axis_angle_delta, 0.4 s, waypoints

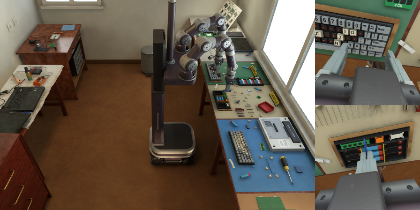R 432 -49 117, 1 -1 -100, -1 -100 1, 2. L 405 276 96, -1 0 -100, -2 -100 0, 80. Base. Camera -189 -1735 1435, 2 75 -66, 100 -2 0

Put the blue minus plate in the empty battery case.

right position: -4.6 8.8 -2.9; rotation: 0.80 0.59 0.13 0.6; gripper: 0.0
left position: 0.0 0.0 0.0
base: 0.0 0.0 0.0
